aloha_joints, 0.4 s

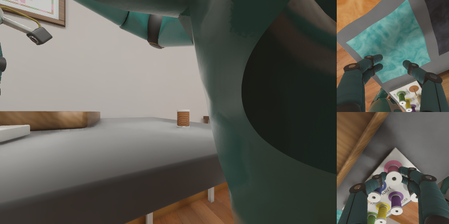R joints 146 43 -79 105 -67 90 66, 412 34 54, 0 0 -100, -87 -48 0, 23, tips 0 -20 145, 12 20 146, -12 21 146. L joints 129 92 -68 74 -81 113 -36, 549 456 121, 1 -1 -100, 63 -78 1, 43, tips 0 31 145, 12 -30 146, -12 -30 147. Torso joints 241. Base. Head -43 0. Camera 150 -61 38, 74 -68 0, -68 -74 0
[2.260, 1.599, -1.180, 1.294, -1.417, 1.968, -0.626, 0.34, 0.000, 0.031, 0.145, 0.012, -0.030, 0.146, -0.012, -0.030, 0.147, 2.550, 0.746, -1.377, 1.840, -1.162, 1.565, 1.146, 0.18, 0.000, -0.020, 0.145, 0.012, 0.020, 0.146, -0.012, 0.021, 0.146, 0.241, 0.000, 0.000, 0.000, -0.743, -0.001]

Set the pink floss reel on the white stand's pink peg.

[2.260, 1.599, -1.180, 1.294, -1.417, 1.968, -0.626, 0.35, 0.000, 0.031, 0.145, 0.012, -0.030, 0.146, -0.012, -0.030, 0.147, 2.549, 0.746, -1.378, 1.841, -1.163, 1.564, 1.147, 0.23, 0.000, -0.023, 0.145, 0.012, 0.023, 0.146, -0.012, 0.024, 0.146, 0.241, 0.000, 0.000, 0.000, -0.743, -0.001]
